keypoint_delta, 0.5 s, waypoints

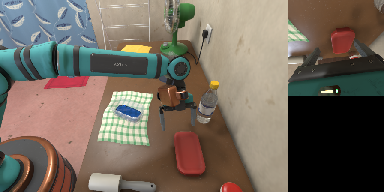R 109 517 364, 7 89 -45, 99 0 16, 110. Camera 601, -4 70 72, 100 5 0

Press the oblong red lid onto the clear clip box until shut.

R546509480475501519488500476
